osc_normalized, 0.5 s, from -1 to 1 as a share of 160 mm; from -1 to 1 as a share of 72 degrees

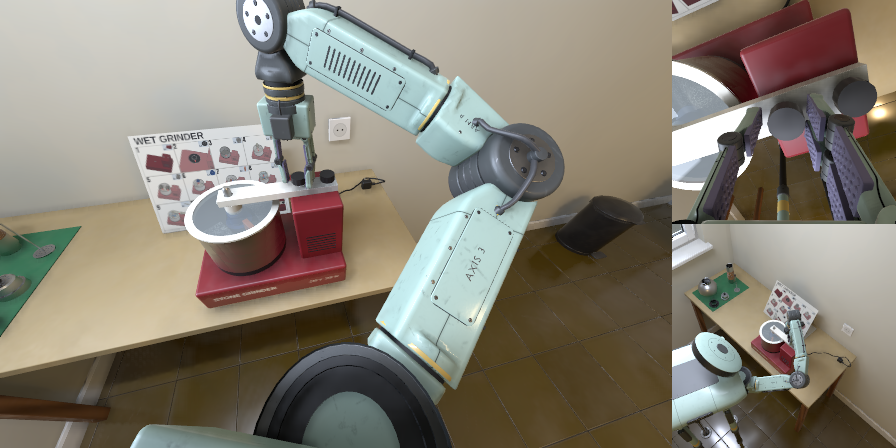R 619 147 1071, 0 0 -100, 1 -100 0, 41. Base. Head 8 47. Camera 235 11 1347, 68 9 -73, 14 -99 0

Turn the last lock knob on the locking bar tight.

[-0.001, 0.000, 0.004, -0.002, 0.000, 0.615, 0.32, 0.000, 0.000, 0.000, 0.000, 0.000]
